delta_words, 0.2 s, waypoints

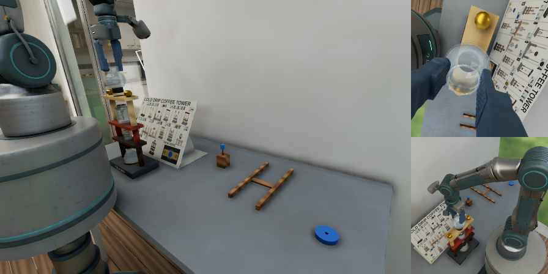R -341 0 857, 1 100 1, 65 -2 76, 41. Base. Camera 423, -3 34 94, 100 7 0

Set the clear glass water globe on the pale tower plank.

R left 2 down 8 close 6 B500501500
